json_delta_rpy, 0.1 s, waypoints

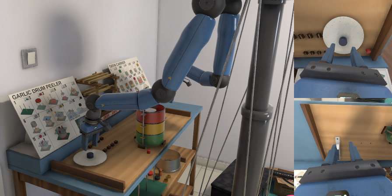R 405 -369 935, 17 4 -98, -20 98 0, 38. L 569 267 864, 18 -4 -98, 25 97 0, 50. Base. Camera -168 1253 1480, 40 -87 -30, -91 -42 3

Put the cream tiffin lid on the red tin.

{"right": {"position": {"x": 0.1, "y": -0.1, "z": 0.7}, "rotation": {"roll": -0.2, "pitch": 0.5, "yaw": 0.5}}, "left": {"position": {"x": 0.3, "y": 0.9, "z": 0.8}}, "base": {"forward": 0.1, "left": -0.2, "turn_left": 0.0}}
